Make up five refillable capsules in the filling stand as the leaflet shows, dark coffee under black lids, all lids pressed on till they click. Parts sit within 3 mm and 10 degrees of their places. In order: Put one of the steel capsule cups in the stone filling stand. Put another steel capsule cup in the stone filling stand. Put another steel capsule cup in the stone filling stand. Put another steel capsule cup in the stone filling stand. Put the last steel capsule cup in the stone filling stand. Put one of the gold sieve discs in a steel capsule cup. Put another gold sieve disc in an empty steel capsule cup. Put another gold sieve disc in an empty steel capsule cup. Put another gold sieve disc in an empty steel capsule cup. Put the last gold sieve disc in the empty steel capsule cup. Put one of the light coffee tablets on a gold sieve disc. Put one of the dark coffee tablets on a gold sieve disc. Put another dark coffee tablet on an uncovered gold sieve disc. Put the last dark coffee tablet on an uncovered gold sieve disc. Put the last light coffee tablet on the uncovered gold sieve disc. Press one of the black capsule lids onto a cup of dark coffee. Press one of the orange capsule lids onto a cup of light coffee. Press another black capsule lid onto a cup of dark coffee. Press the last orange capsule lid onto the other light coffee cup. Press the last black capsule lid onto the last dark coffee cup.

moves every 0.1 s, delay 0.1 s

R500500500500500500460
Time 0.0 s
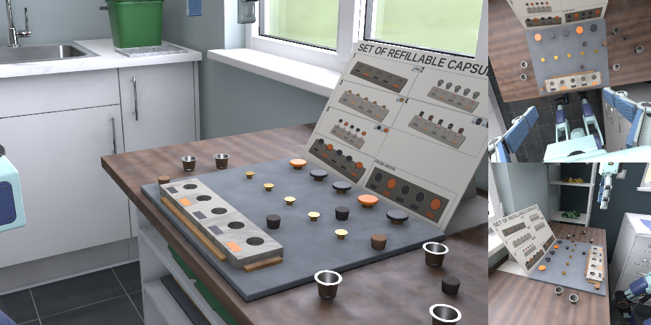C520 R490521467500600500558500418138e413435428

R505503498500500500460
R512507494500500500460
R524513489500500500460
R536520484500500500460
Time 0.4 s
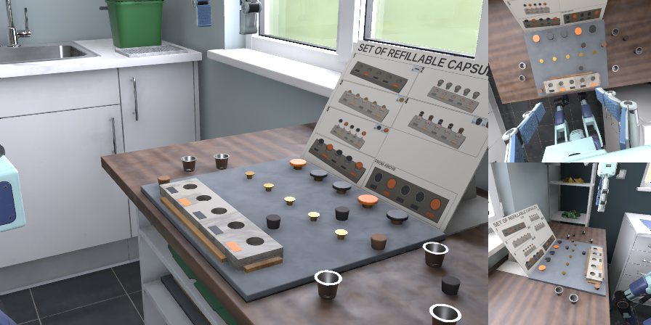C520 R494523466500600500558500418108e415436428

R543525481500500500460
R544526480500500499467
R544527479
R544528480
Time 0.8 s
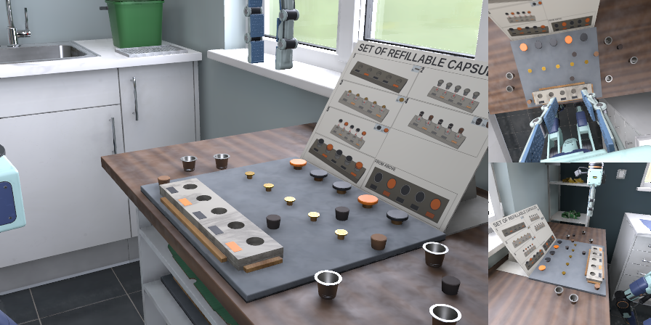C520 R512534457500600500558500418053e429440430

R543528480
R543528480
R542529481
R542531482
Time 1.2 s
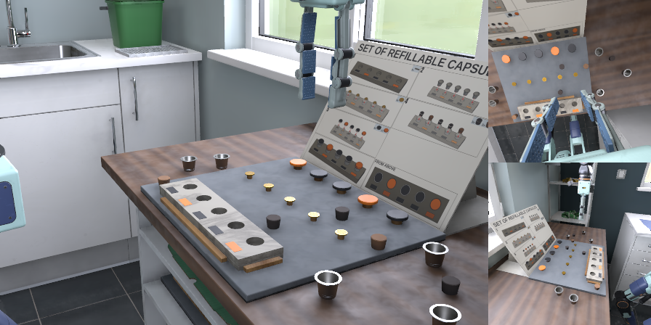C520 R531546449499600500558500418053e447448431

R542532482
R541533482
R539533483
R539535483500501499500
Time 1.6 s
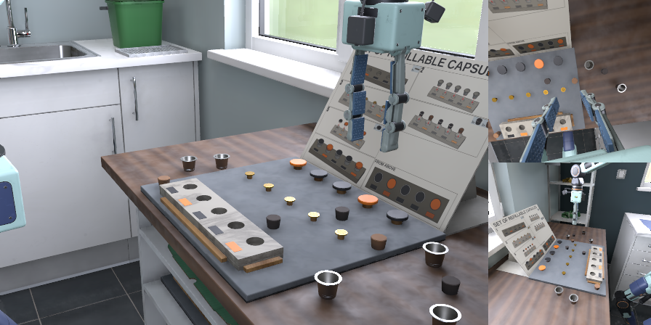C520 R549560441499600500558500418053e464461430

R538538484
R535540485
R530541487
R526544489
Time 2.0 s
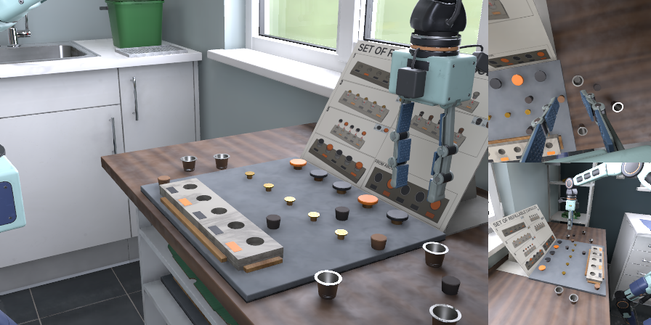C520 R564577434499600500557500418053e479481427

R519538492
R511526496
R505513499
R502505501
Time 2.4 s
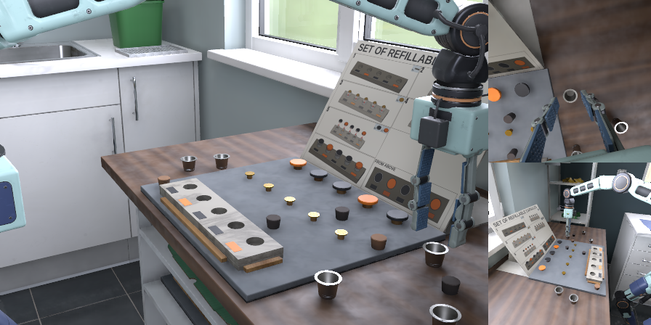C520 R571592431499600500557500418053e486498426

hold
hold
R500500500
R499504499
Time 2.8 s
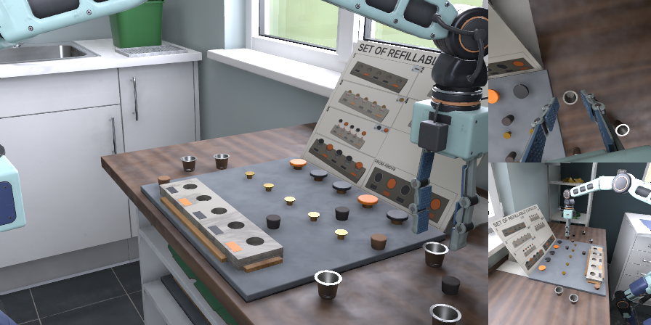C520 R571592431500600500557500418053e486499426

R498508498
R499510498
R500511499
R500508500
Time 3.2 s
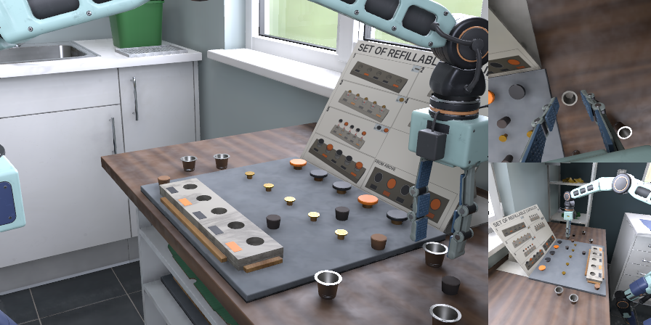C520 R570596430500600500557500418053e486499426

hold
R500501500
hold
R500500500500500500477
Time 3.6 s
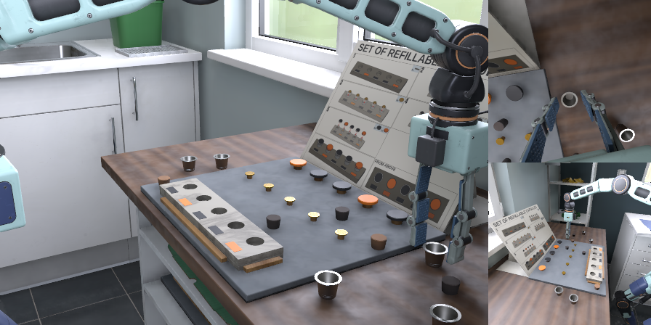C520 R570597430500600500557500418053e487500426

hold
hold
hold
hold
